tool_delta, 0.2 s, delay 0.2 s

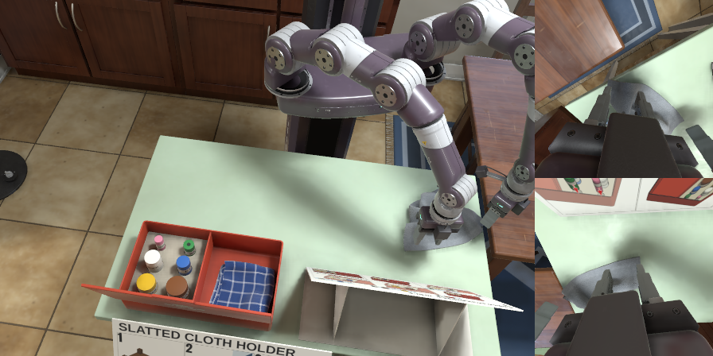R 447 1073 583, 1 100 0, -100 1 0, 44. L 637 1071 650, 0 100 1, -75 0 -66, 44. Base. Camera 1155, 2 81 58, 100 -3 0

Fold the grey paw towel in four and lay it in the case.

R492506541500500494500 L490497543500500501500 B500500500
